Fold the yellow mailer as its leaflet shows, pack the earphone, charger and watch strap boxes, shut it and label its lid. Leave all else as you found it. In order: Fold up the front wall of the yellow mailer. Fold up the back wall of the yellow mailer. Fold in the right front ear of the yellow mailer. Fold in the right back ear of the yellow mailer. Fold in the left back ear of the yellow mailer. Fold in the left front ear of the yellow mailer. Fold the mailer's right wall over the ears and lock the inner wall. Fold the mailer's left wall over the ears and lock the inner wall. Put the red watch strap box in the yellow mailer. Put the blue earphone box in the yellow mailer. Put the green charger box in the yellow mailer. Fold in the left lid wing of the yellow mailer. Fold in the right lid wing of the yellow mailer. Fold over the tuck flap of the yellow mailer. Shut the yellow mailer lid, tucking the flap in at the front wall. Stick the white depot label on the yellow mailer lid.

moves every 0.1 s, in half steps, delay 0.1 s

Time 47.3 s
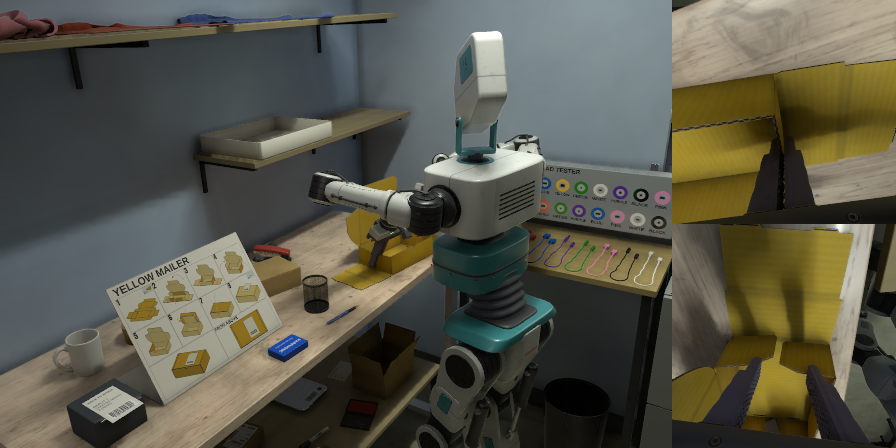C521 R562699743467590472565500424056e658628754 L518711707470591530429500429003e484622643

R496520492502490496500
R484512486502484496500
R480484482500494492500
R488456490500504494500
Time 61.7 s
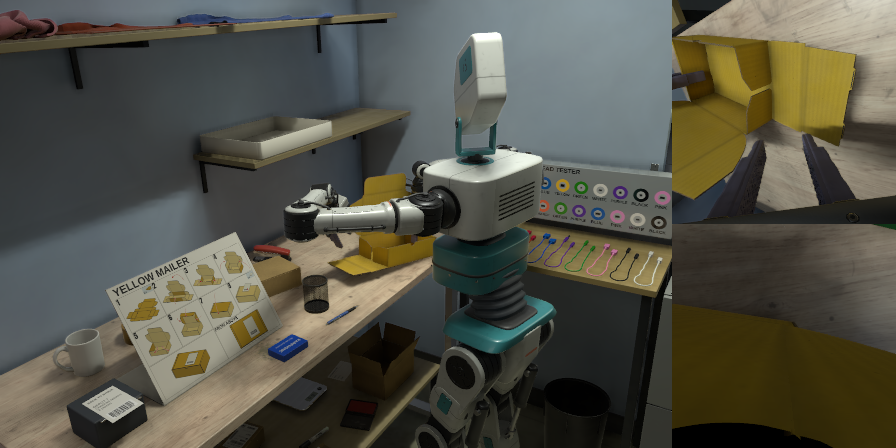C521 R560709746488599492578514560009e643638756 L490685696525576560450563441046e471627581

R508500496488516514500 L419544455500498470500
R506500496490512512500 L433556463500498474500
R502500498496504504500 L470584484
L498584500500500498500e496520518
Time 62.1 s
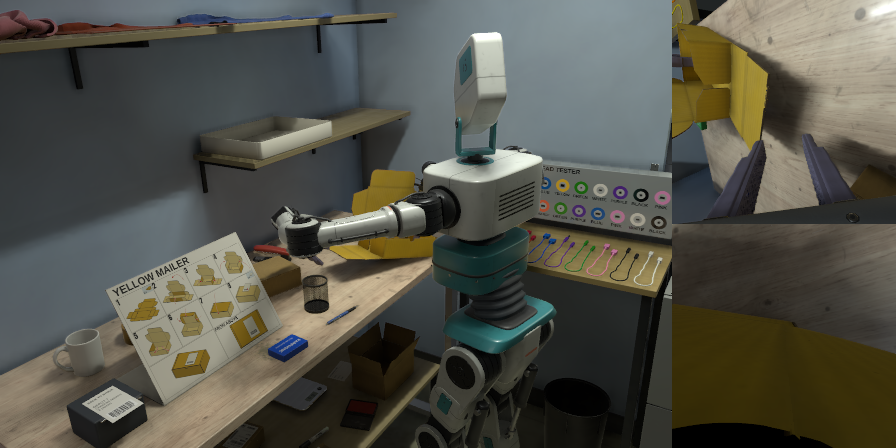C521 R561709745480597487582524553009e650638755 L477698689537570560463571440046e472635578

R500500500502498498500 L506546502e498510510
Le500500500
R500500500
hold
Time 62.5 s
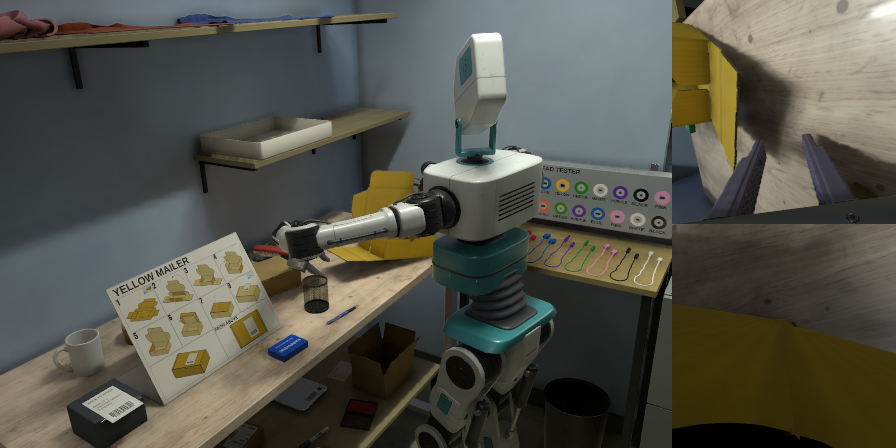C521 R562709745481598488581522554009e649638755 L477704689537570560463571440046e472635580

L504500504
L514500510
R500500500498500502500 L522500516
L522502516500498500500
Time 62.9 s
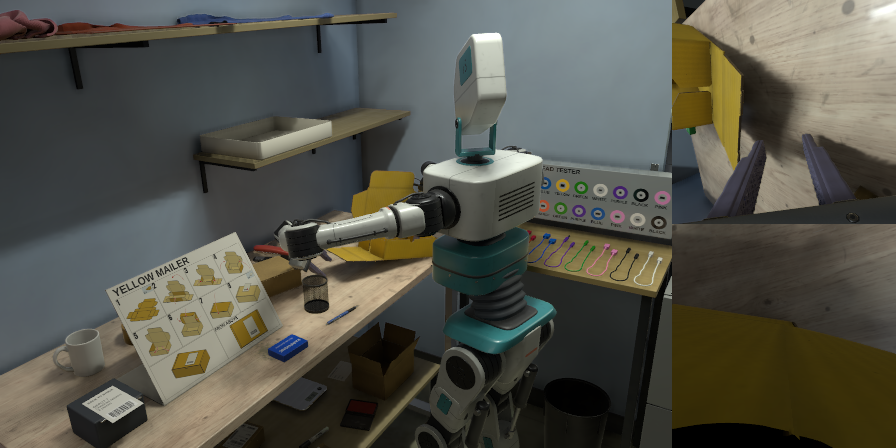C521 R561709745481597488581522554009e649638755 L479704691537571560463571440046e472635580

R500500500500500500500 L518498510500500500500
R500500498504500496500 L508490504496508502500
R500500498506500490500 L502484502492514504500
R498500500510500486500 L506484506490518506500
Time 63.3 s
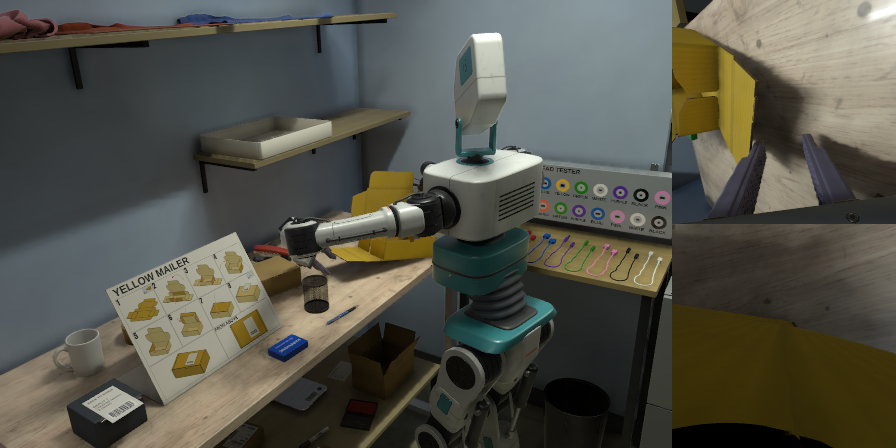C521 R561709745483598490582520554009e649638755 L482703693538572557460569440046e471635582

R498500500510500484500 L514484510488520508500
R496500498510500484500 L520484514488518510500
R498500498510500486500 L526484518490518510500
R498500498508500488500 L532484521492522508500
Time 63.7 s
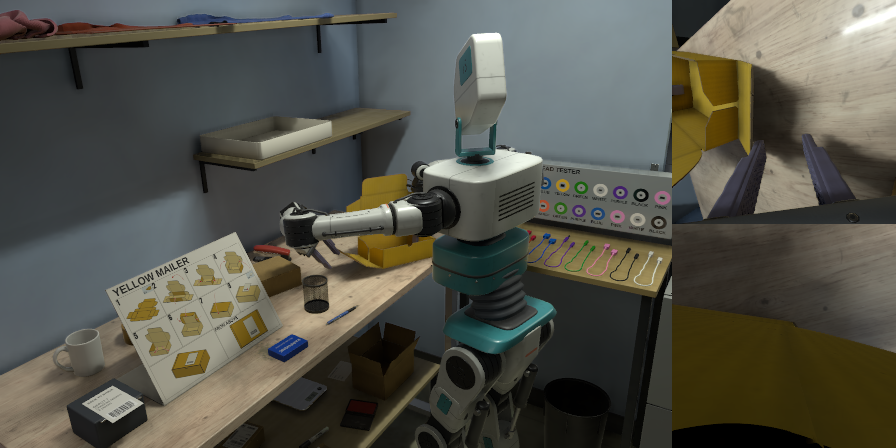C521 R561709745495600497584505554009e640637756 L485699695540579546447561441045e470632590

R498500500506500492500 L540478527494522506500
L549466531496520504500
R498500500498500502500 L553460535498518502500
R500500500 L557468537500516500500e505480552
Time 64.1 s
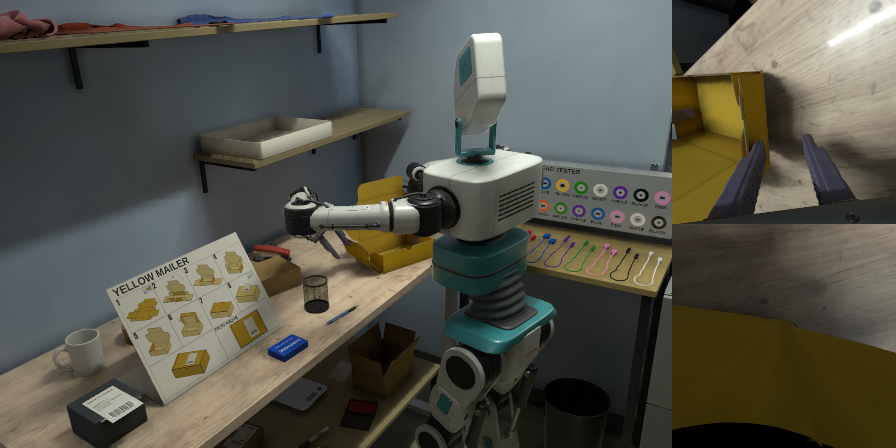C521 R561709745500600501583499555009e635637756 L495693701543583535436556448045e469629602

L557482535500514500500
L553492533500512500500
L547498531
L538504525502502496500
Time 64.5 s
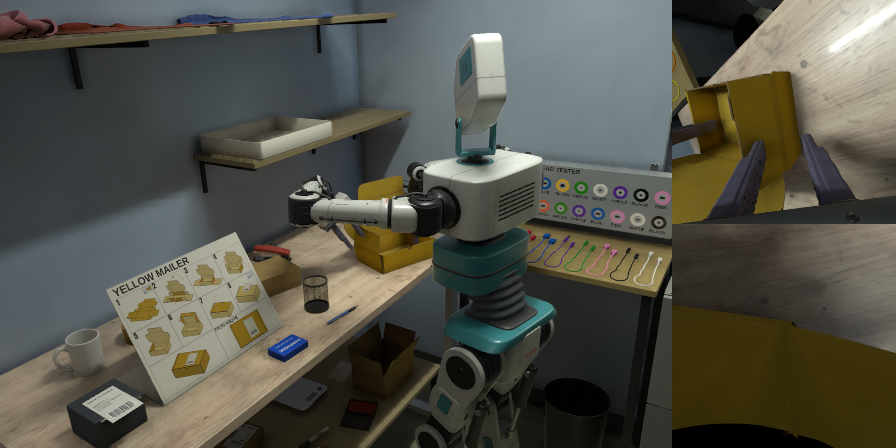C521 R561709745500600500583500555009e635637756 L508689710547583530431556454046e471626615

L532512521504500494500
L530520520504500494500
L530526518500500502500
L522530514490500514500
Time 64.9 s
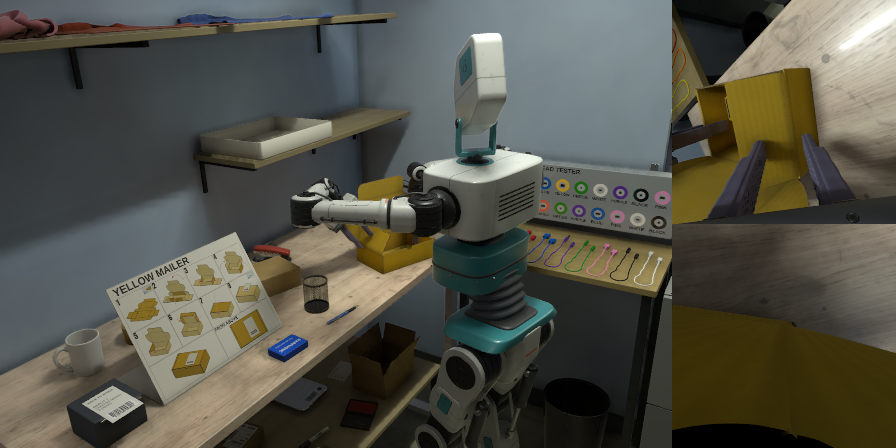C521 R561709745500600500583500555009e635637756 L515693714549581532432558455046e472629619

L514528508482500524500
L504524504480500530500
L500524500479500532500e529454560
L494524496479500532500
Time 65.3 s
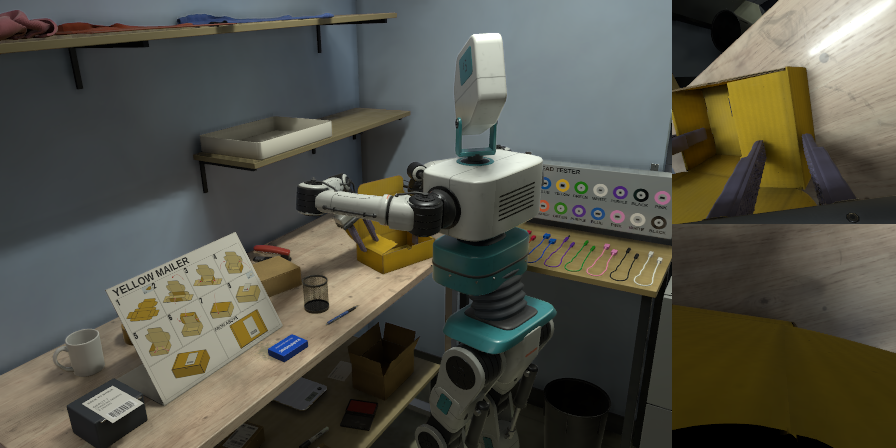C521 R561709745499600500583500555009e635637756 L517698716530593520422536449046e477621631

L494522496479500532500
L500518500479500532500
L504520502480502530500
L504530502482502526500
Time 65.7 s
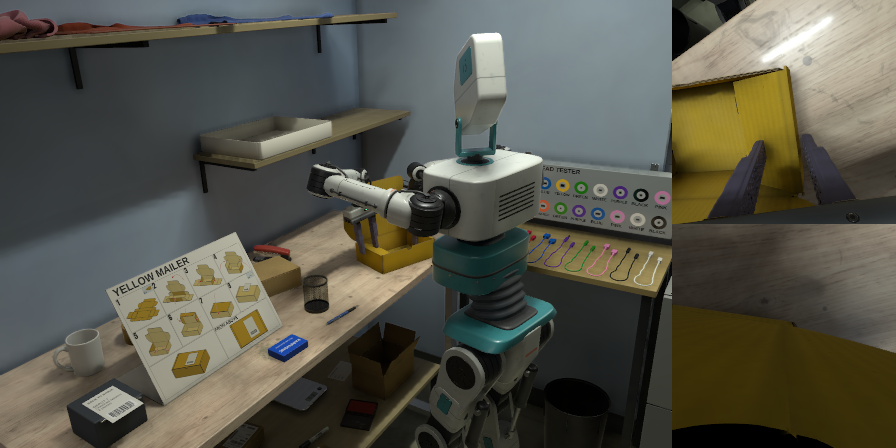C521 R561709745499600500583500555009e635637756 L516702715506600505417508445046e486615645

L502538500488500516500
L498542498
L494534494
L490510492502500498500
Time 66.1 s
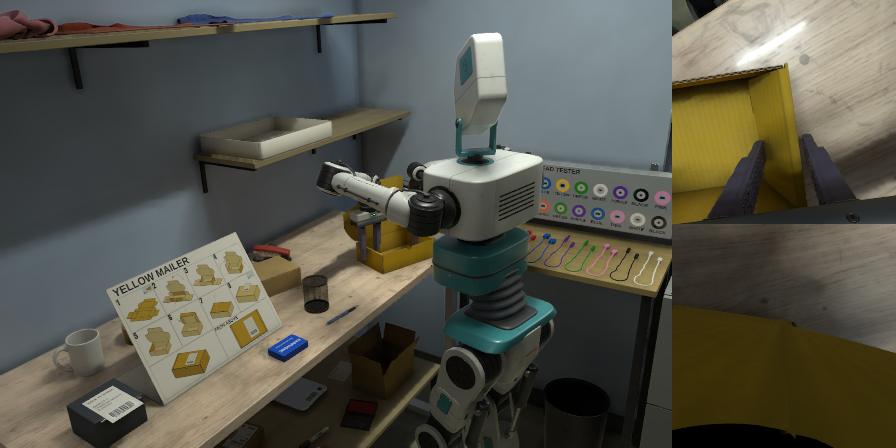C521 R561709745499600500583500555009e635637756 L516709715499600499416499445046e490617650

L488492492
hold
hold
hold
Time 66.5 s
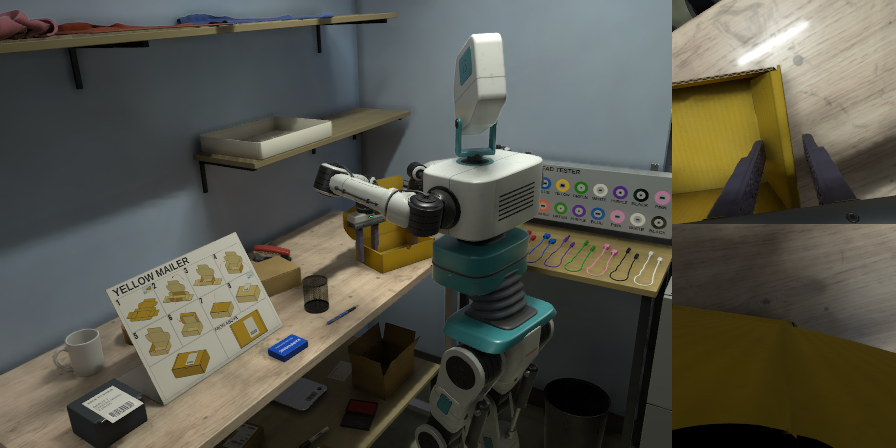C521 R560709745499600500584501555009e635637756 L515709714500600500416500445046e488617648

L498498500500500500460
L498498500500500500460
L498498500500500500460
L498498498498500500466
hold
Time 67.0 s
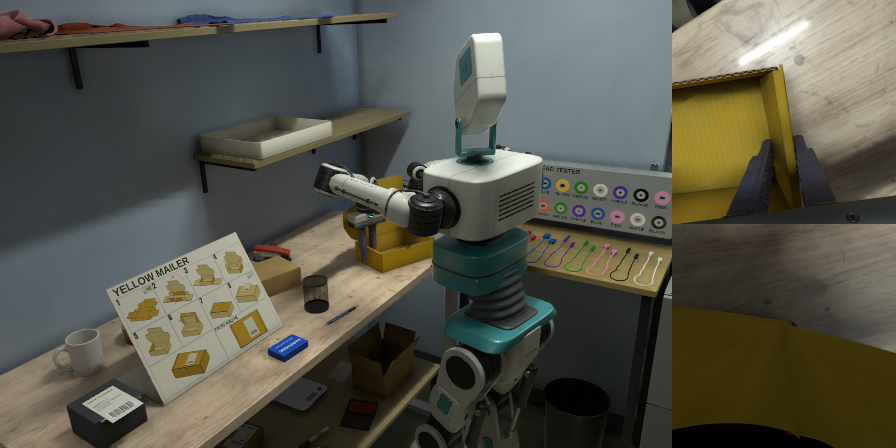C521 R560709744498600499584502555009e635637756 L515708714500600501416501445024e488617648

hold
hold
hold
hold
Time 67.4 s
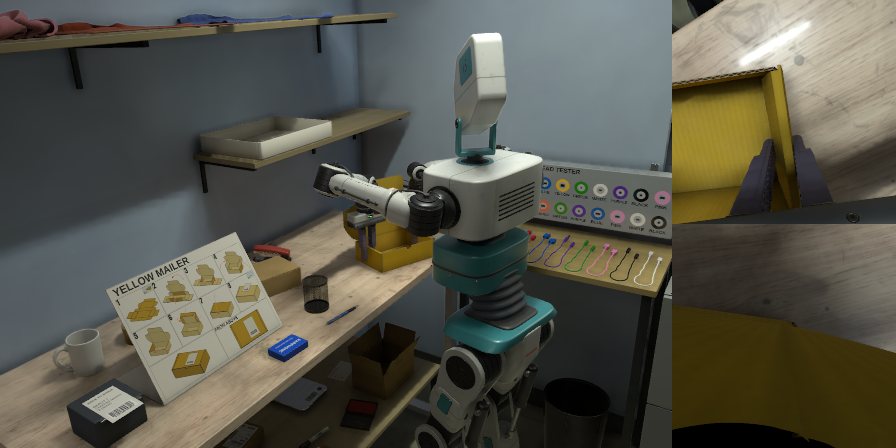C521 R560709744498600499584502555009e636637756 L515708714501600501416501445022e488617647

L498500500504500496500
L498498500508500488500
L500498500510500484500
L502498502510500486500
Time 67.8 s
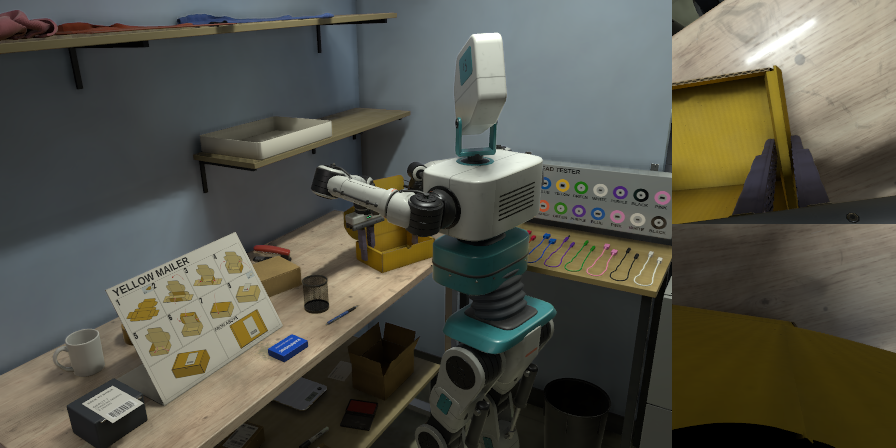C521 R561709745499600500584501555009e636637756 L515708714506600504417507445017e486618645

L504496504506500490500
hold
hold
hold
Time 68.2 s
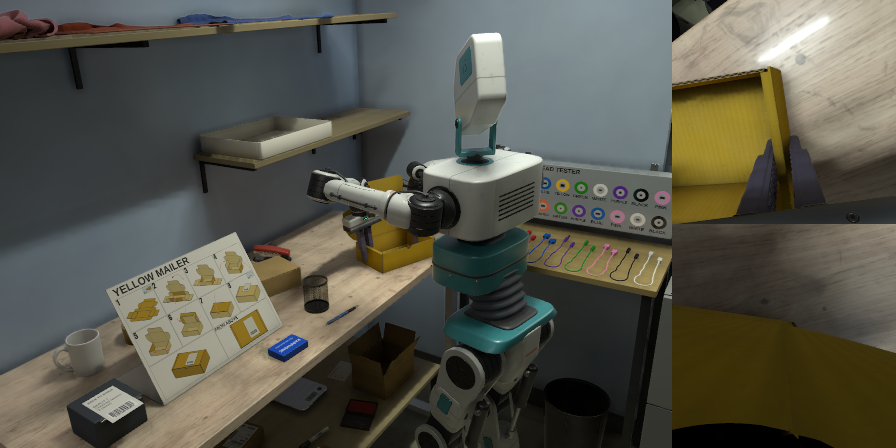C521 R561708745500600500584500555009e635637756 L514709714511599507417513446014e483620642

hold
hold
L504494502
L504492502
hold
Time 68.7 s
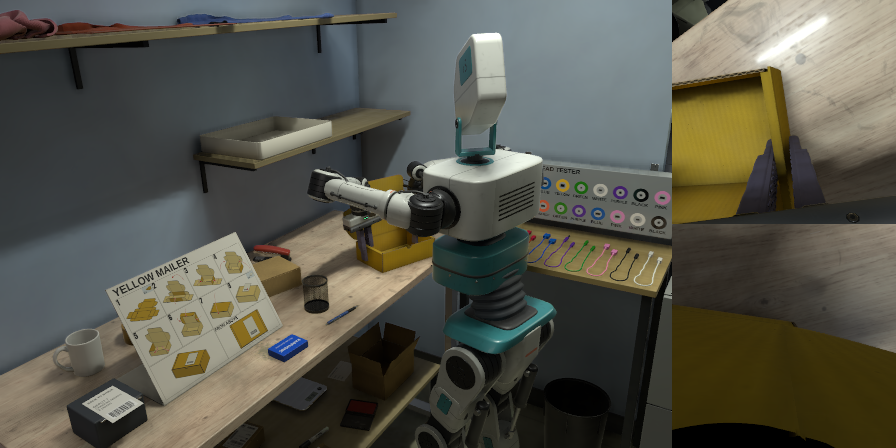C521 R561708745499600500584501555009e635637756 L515708714510599506417512446014e484619642

hold
hold
L502498500498500504500
L500502498490500514500
L498504498486500520500
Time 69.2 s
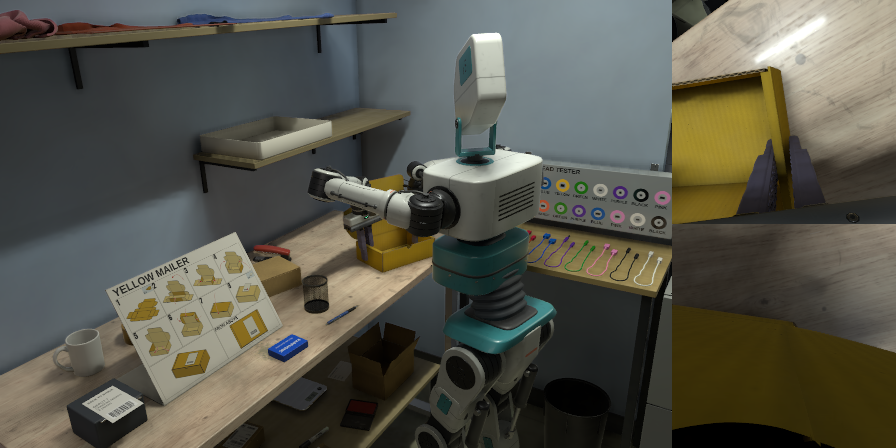C521 R561708745499600500584501555009e636637756 L514708714508600505417509445014e485618644

L496508496482500526500
L494510494482500526500e551488553
L492512492480500528500
L492514492477500534500
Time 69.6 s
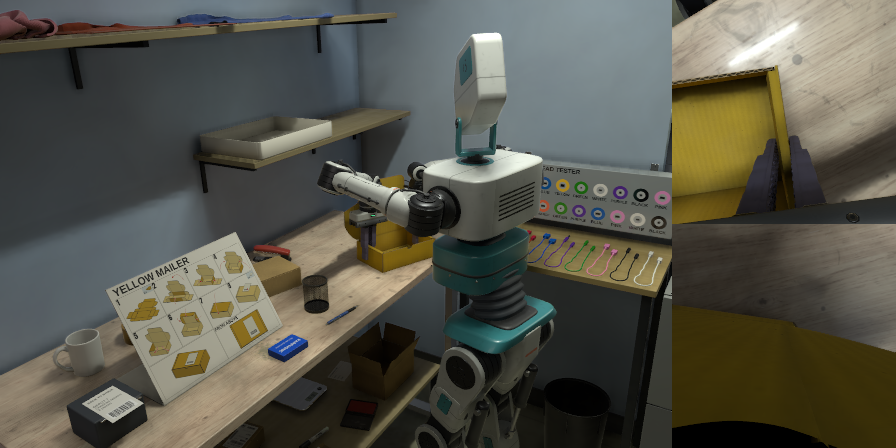C521 R561709745499600500584501555009e636637756 L514708714492600495417491445017e494615654

L492514492477500534500
L494512492482500524500
hold
hold
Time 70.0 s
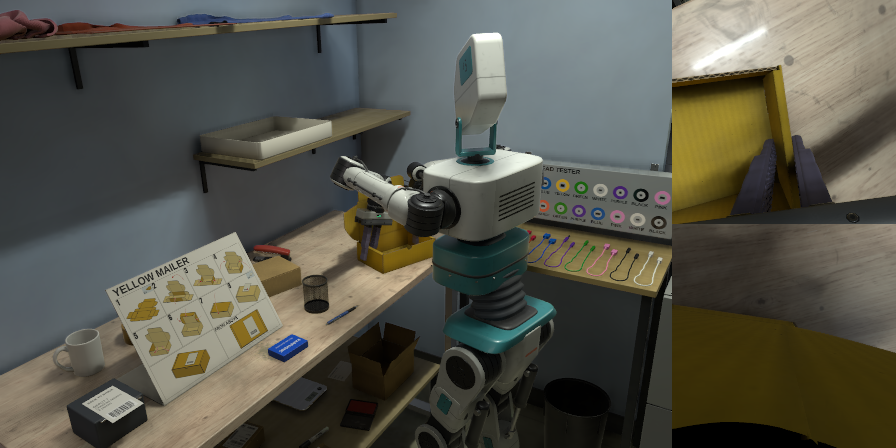C521 R561709745500600501584499554009e635637756 L513709714478597486419474447020e501616659

L498512494488500516500
L498514494484500524500
L498514494486500520500
hold
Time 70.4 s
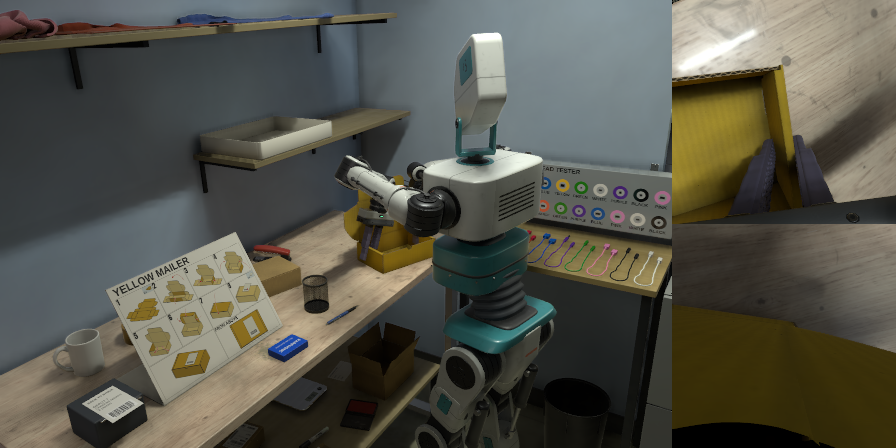C521 R561709745500600501584499554009e635637756 L513709714472594482421467448024e505616662

hold
L500514494492500512497
hold
L502512496500500498500
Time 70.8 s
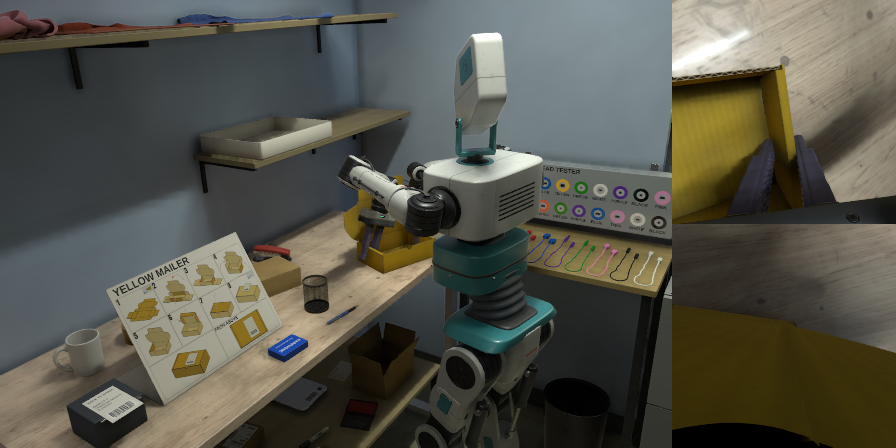C521 R561709745500600501584499554009e635637756 L513709714470593481422464449025e506617663

L504506498510500482508
L506502498516500472500
L504498500518500470490
L504494502520500472500
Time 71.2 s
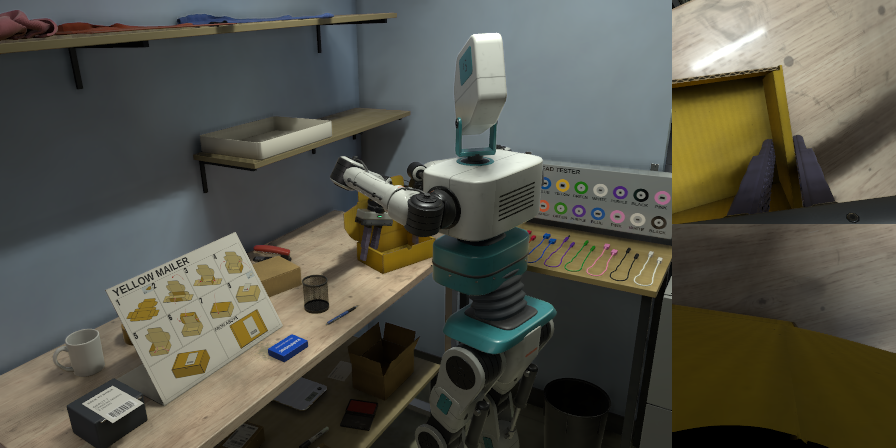C521 R561709745499600500584500555009e636637756 L514709714484598490418481446024e495616655

L504492502518500474500
L502494500510498482500
L500498500504498494506
L500500502500500500500
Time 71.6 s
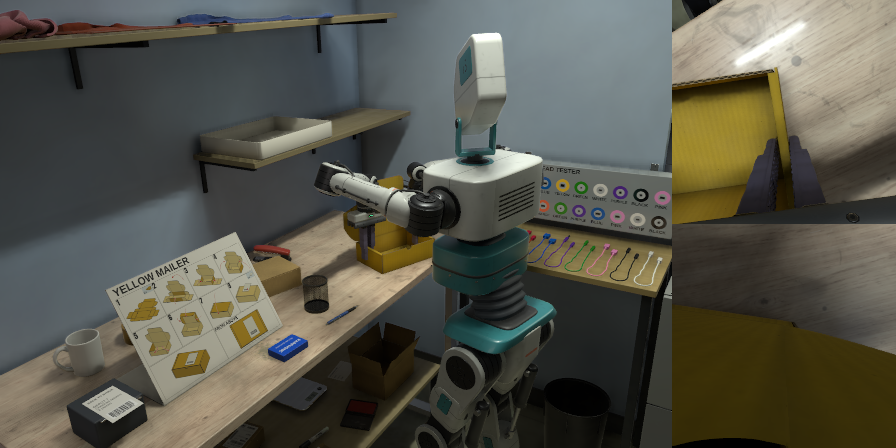C521 R561709745499600500584500555009e635637756 L514708714500600500417500445014e488617647

hold
hold
hold
hold
